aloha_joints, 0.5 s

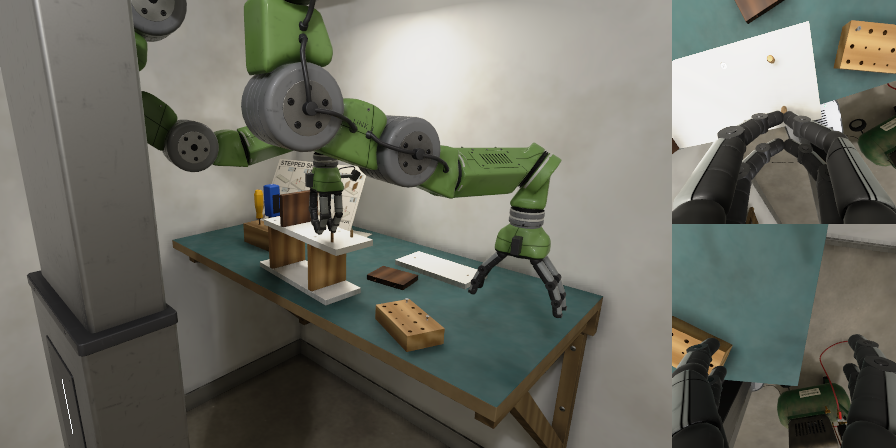R joints 16 0 58 30 34 -106 100, 529 -324 132, 0 0 -100, 14 -99 0, 126, tips 18 -79 144, 18 79 144, -18 79 143, -18 -79 144. L joints -15 -32 73 63 132 131 -144, 423 109 203, 0 0 -100, -35 -94 0, 0, tips 18 6 147, 18 -8 147, -18 -6 147, -18 7 147. Torso joints 836. Base. Camera -261 -629 503, 67 69 -28, 72 -70 0
[-0.256, -0.560, 1.273, 1.106, 2.301, 2.293, -2.508, 0.00, 0.018, 0.006, 0.147, 0.018, -0.008, 0.147, -0.018, -0.006, 0.147, -0.018, 0.007, 0.147, 0.279, -0.008, 1.012, 0.522, 0.588, -1.842, 1.738, 1.00, 0.018, -0.079, 0.144, 0.018, 0.079, 0.144, -0.018, 0.079, 0.143, -0.018, -0.079, 0.144, 0.836, 0.000, 0.000, 0.000]

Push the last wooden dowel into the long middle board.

[-0.253, -0.551, 1.226, 1.114, 2.334, 2.244, -2.479, 0.00, 0.018, -0.002, 0.144, 0.018, 0.002, 0.143, -0.018, 0.005, 0.142, -0.018, -0.002, 0.142, 0.278, -0.003, 1.009, 0.520, 0.587, -1.841, 1.738, 1.00, 0.018, -0.079, 0.143, 0.018, 0.079, 0.144, -0.018, 0.079, 0.143, -0.018, -0.079, 0.144, 0.836, 0.000, 0.000, 0.000]
